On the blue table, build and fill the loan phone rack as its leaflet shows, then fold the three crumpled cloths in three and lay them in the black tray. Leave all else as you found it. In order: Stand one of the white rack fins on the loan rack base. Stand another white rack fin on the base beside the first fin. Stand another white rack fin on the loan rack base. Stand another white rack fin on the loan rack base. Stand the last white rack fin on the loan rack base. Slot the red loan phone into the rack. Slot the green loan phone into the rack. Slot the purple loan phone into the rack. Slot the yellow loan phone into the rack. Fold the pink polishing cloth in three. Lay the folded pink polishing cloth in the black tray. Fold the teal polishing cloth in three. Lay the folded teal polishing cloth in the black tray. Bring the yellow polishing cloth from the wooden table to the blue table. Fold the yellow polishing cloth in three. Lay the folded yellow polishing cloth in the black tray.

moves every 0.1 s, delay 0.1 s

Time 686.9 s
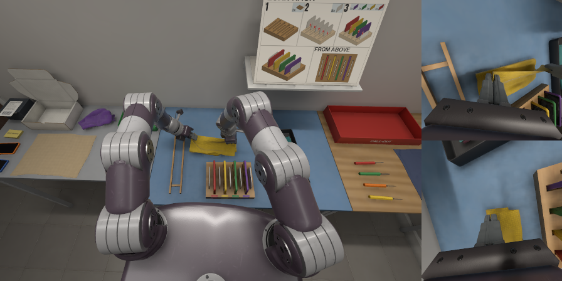C558 R532706378527594520494522403002e526593329 L480710386553583517581456462006e451601339 E505557

R502513508502500500500 L500506508502500499500
R502512507 L500507506502500499500
R501510505502499500500 L500506505
R501506502 L500503503
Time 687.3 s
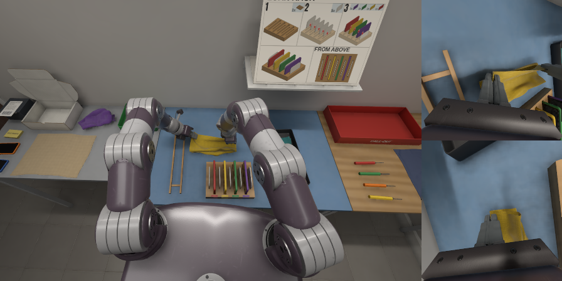C558 R533712382527594522494525403002e527600331 L480714389554582519581456461006e450607340 E505557

hold
hold
hold
R500494496499500500500 L500495496
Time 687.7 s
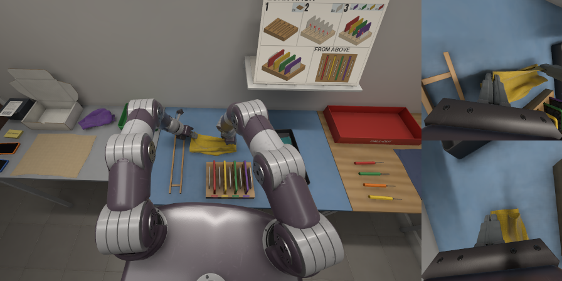C558 R533713383527593524495526404002e527602331 L480714390554582520581456461006e450608341 E505557

R500489493 L500492493499500501500
R500488490498500500500 L500491491
R500488489 L500491490499500501500
R500489488498501500500 L500492489498500501500
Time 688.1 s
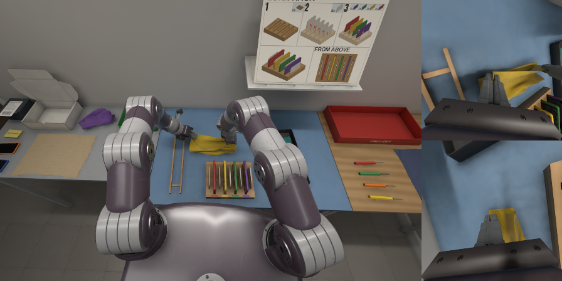C558 R532709380527594522495524403002e527598330 L480712388554582519581456461006e450605340 E505557

R499491487 L500493488498501501500
R499493485498500500500 L499495486498501501500
R499494482 L499496485
R499496482 L499497485
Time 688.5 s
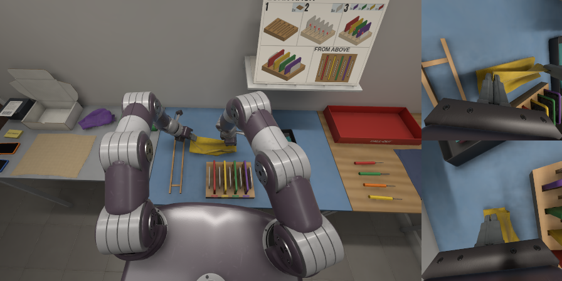C558 R531705374527594519494522403002e526592328 L479709382553583516581456462006e450600339 E505557

R499497485499500500500 L499497487499500500500
R500501491 L500500492
R501506497501500500500 L501504498501500499500
R502510502502500499500 L501508502503500499500
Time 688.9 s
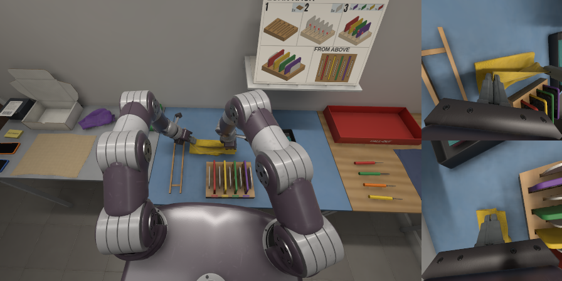C558 R531705370527594519494521402002e525589327 L479709379553583516581456462006e450598338 E505557

R502512504503500499500 L501509505503499499500
R501511506504499500500 L501508506503499499500
R501509506504499500500 L501506507504499499500
R502508507503500500500 L501504507504499500500
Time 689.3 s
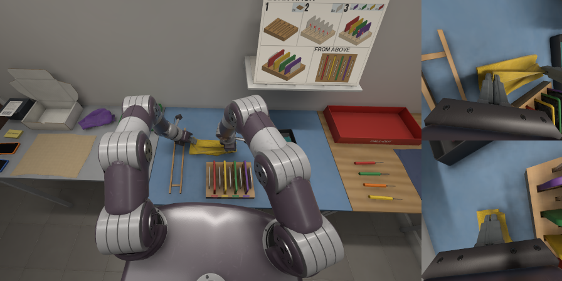C558 R531711372528593523495526403002e524594328 L479713381554582520581456461006e450603338 E505557

R502506507503500500500 L501502507503499500500
R501503504 L501501504
R501500500501499500500
hold
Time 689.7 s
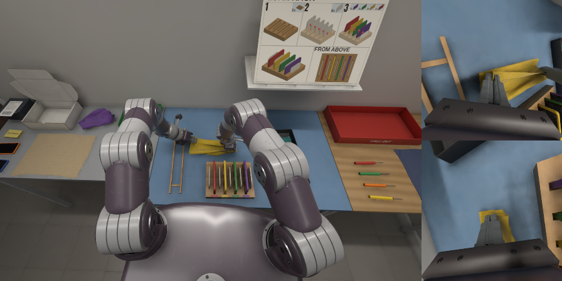C558 R531713374528592526495529404002e525598328 L479715384554581523581457460006e450606338 E505557

L500498499
R500499499500500500512 L500498499500500500510
R501499503 L498498500500500500508
R501498506500500500518 L496497499500500500509
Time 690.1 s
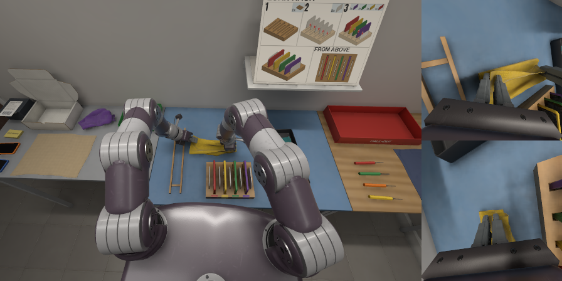C558 R531713375528592526496529404014e525598328 L479714384555581523581457460014e449605338 E505557

R501498506 L495496499
R501499506500500500506 L494496499
R502498508 L492496500
R504497511 L490496500
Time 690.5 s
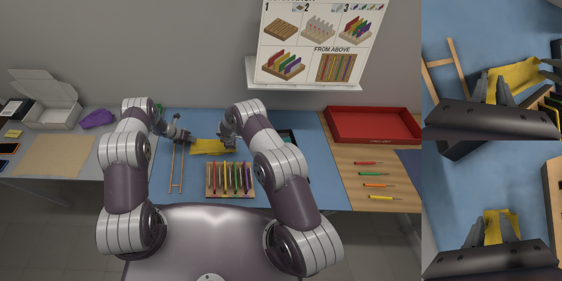C558 R532713378528592526495528404033e525599329 L476713384555581523581457460023e448604338 E505557

R506495513 L489494500
R507492513501500500506 L488491500500500500504
R507486512 L488485499
R506482510500500500504 L490481499501501501518
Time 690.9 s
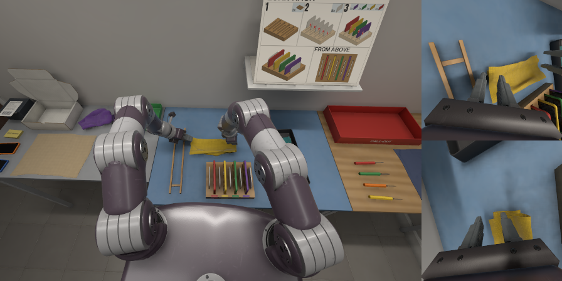C558 R534710384528592526495529404039e527600330 L471710384555580523581456460027e444603338 E505557

R505485504500500501500 L494483499503505503500
R503490499500500502500 L498489498505510505500
R502492496499500502500 L500492497507512507500
R502493496498500502500 L500492498507513507500
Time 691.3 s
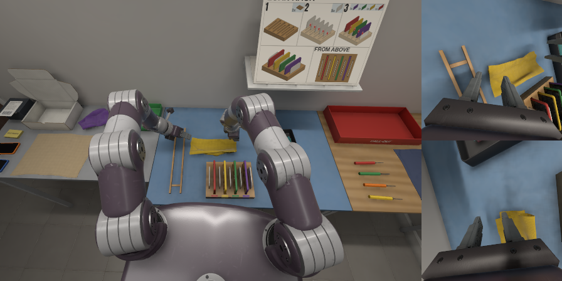C558 R536705386526593526495528404043e530595331 L468704384553582523578464450045e443597337 E505557

R502493496 L500491498507513507500
R502493496499500501500 L500492497506513507500
R502494496499500502500 L500493497506513506500
R502494497499500502500 L500493498507513506500
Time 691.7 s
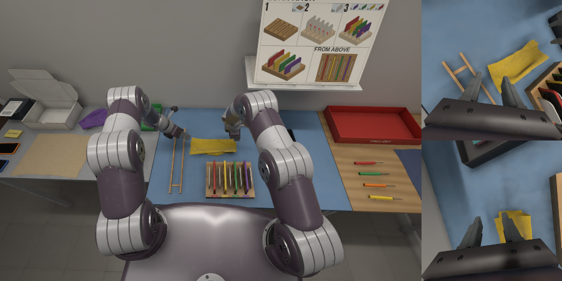C558 R536702384524594524494526404043e531592330 L468701384548585521570477432045e445592336 E505557

R502495497499500502500 L501494498507513507500
R501496496499500502500 L501495498506514507500
R501496497499500502500 L500495498505514506500
R500496497 L500496498506514506500
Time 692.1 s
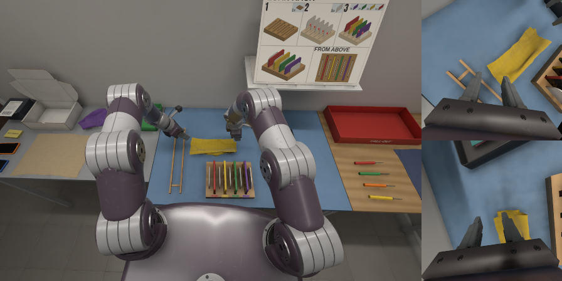C558 R537700383521595523494524403043e532589330 L468699384544587520555491417045e446589335 E505557

R500497497499500502500 L500497497506514506500
R500498496 L500497497506514506500
R501498496499500502500 L500497497505514506500
R501498496499500502500 L500497498505514507500
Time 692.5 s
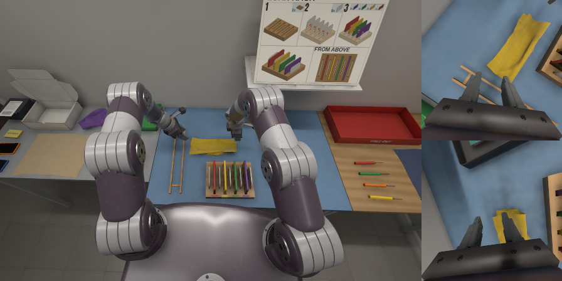C558 R536699383519596521493523403043e533588330 L468698383541589519536503407045e447587334 E505557

R501498497499500502500 L500496498505514507500
R500498496 L501497497505515506500
R500498496499499502500 L501498497505515506500
R500498496 L500497498505515506500
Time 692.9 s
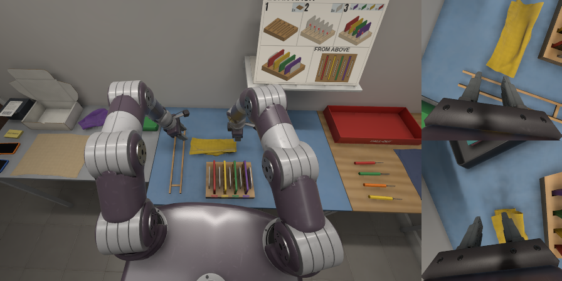C558 R536699381516597520493521403043e534587330 L468697382536592517514513402045e449586333 E505557

R501498497500500502500 L500497498505515506500
R500498497499500502500 L500497498505515506500
R500498496 L500497497504515506500
R500498496499500501500 L500497497504515506500
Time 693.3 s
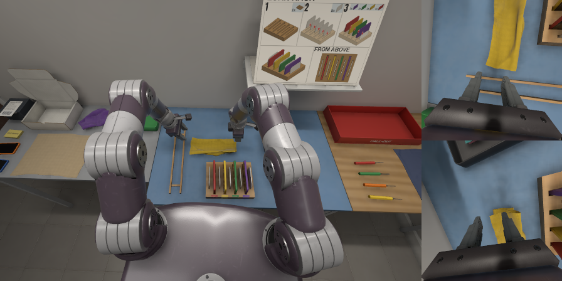C558 R536698381514597519493520402043e535586329 L467696382531593517489521403045e451584333 E505557

R500498497499500502500 L500498498504516506500
R501498497500500502500 L501498498504516506500
R501498497500500502500 L501498498504516506500
R501498497499500502500 L500498498503516506500
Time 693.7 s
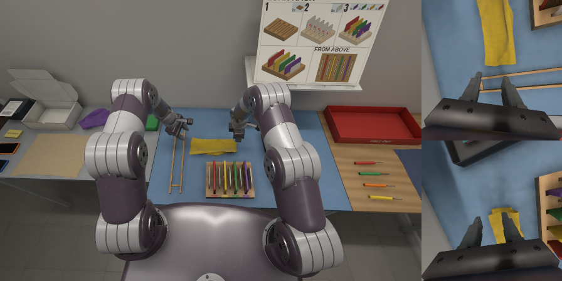C558 R536698379511598518492519402043e536585329 L467696381527595515464525410045e453583332 E505557

R500499497 L500498498503515505500
R500499497499500501500 L500498498503515505500
R500499497499500502500 L500499498503516505500
L500499498503517505500
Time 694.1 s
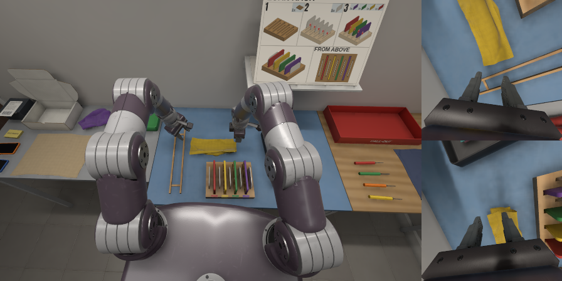C558 R536698379509598517492517402043e537584329 L467695381523596514442525423045e454582332 E505557

R500499498499500501500 L500498498503516505500
R500499498499500501500 L500498499503516505500
L501499499502516505500
R500499499499500501500 L501499499502516504500
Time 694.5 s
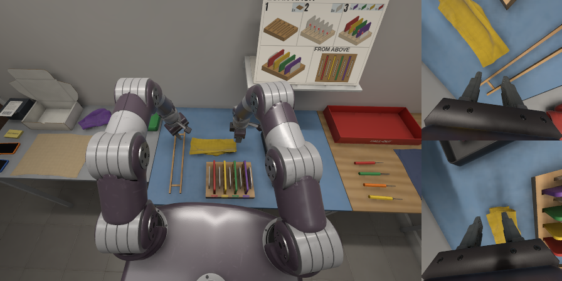C558 R536698378507599515492516402043e537584329 L467695381519597513422523441045e455582332 E505557

R500499499499500502500 L500499499502517504500
R500499499 L500499499502517504500
R500499499499500501500 L501499499502516504500
R499499499499500501500 L502499498502516504500
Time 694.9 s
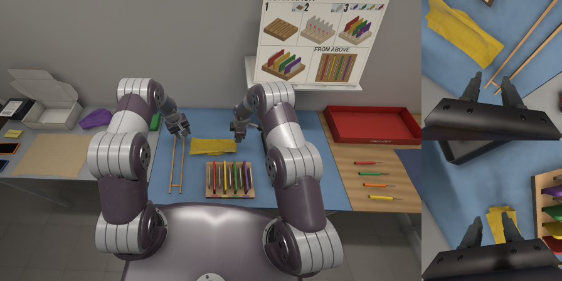C558 R536698378505599514491515401043e538584330 L467695381516598511409519464045e456582332 E505557

R498499499499500502500 L502499499502516504500
L501499499502516504500
R499499500499500501500 L501500499502517504500
R498500500 L502500499502517503500
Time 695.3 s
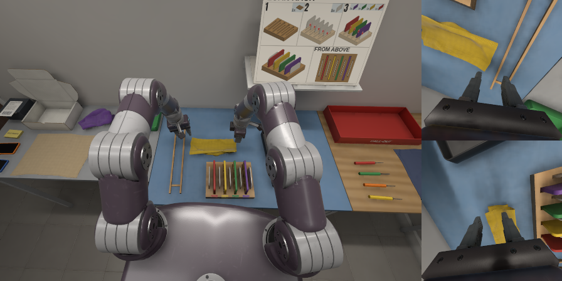C558 R535698378503599512491513401043e538584330 L468695381513599510402514488045e458583332 E505557

R497500499499500501500 L502499499501516503500
R497500498 L502499500501516504500
R498499499499500501500 L502500500501517504500
R498499499499500501500 L502500499501517503500
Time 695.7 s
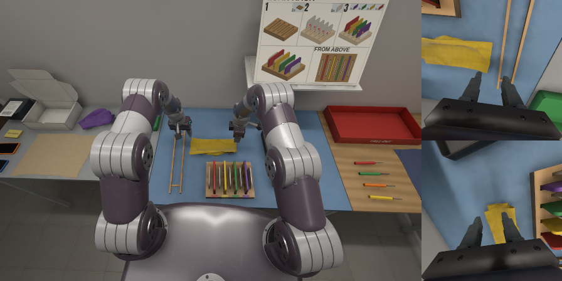C558 R534698379502599511491511401043e538585330 L469695381511599509401509514045e459583332 E505557

R498500499499500501500 L503499499501516503500
R498500499 L503499499501516503500
R498499499499500501500 L503500500501517503500
R498499499 L503500500501517503500
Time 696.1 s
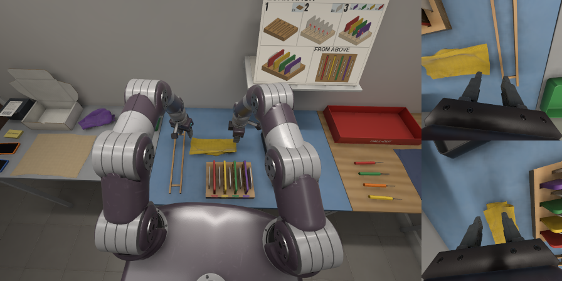C558 R533698379501600509491509401043e538586330 L470696381508599508408505539045e460584332 E505557

R498499500 L503500500501516503500
R498499499499500500500 L503500500501516503500
R498499499 L503500499500516503500
R498500499 L504500499500517503500
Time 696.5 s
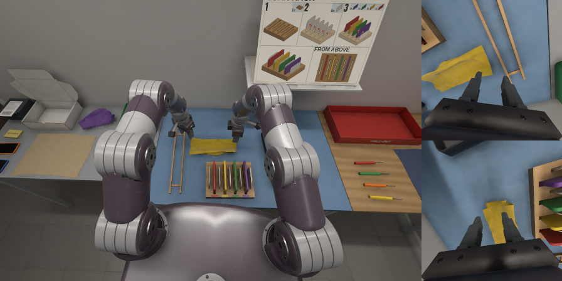C558 R532698379501600508491508401043e537586330 L471696382506600507421500561045e462585332 E505557

R498500499 L504500500500517502500
R498499499 L503500500500516502500
R498499499499500500500 L503500500501516502500
R497499499 L504500500501516502500
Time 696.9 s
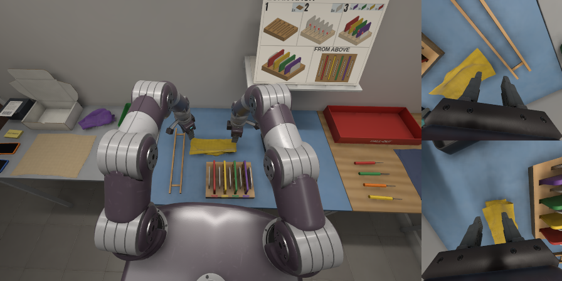C558 R531698379501600508491508401043e537587330 L472697382504600506439498579045e464586333 E505557

R497500499 L504500500500516503500
L504500500500517503500
R498499499 L504501500500516502500
R498499499499500500500 L504501500500516501500
